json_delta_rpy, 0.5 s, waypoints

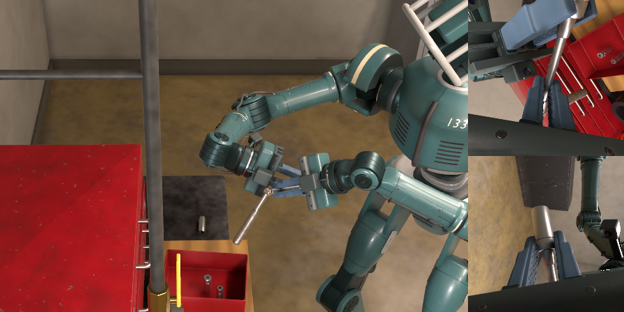R 461 -107 281, -48 83 -29, -36 12 93, 21. L 537 -117 310, 29 -78 -56, 38 63 -68, 7. Camera 1530 587 1426, -58 -49 -65, -67 74 4

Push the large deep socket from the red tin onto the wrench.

{"right": {"position": {"x": -8.7, "y": 0.2, "z": -2.2}, "rotation": {"roll": 0.3, "pitch": 0.1, "yaw": -1.1}, "grip": 0.00}, "left": {"position": {"x": -7.2, "y": -1.4, "z": -2.4}, "rotation": {"roll": 0.4, "pitch": 0.5, "yaw": -1.0}, "grip": 0.00}}
